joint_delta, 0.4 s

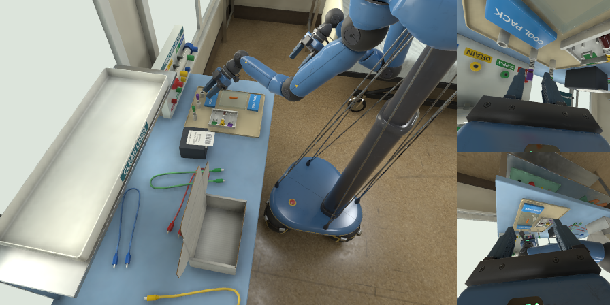R joints -11 -17 140 27 -97 -39, 359 -62 1057, 30 51 -80, -86 51 0, 78. L joints -13 21 67 -48 -76 82, 636 256 932, 38 65 -65, -87 48 -3, 36. Torso joints 786. Base. Camera -78 983 1860, 36 -45 -81, -78 -63 1

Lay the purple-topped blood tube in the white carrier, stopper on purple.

R501500500501500499500 L506518448464533508500 B500500500
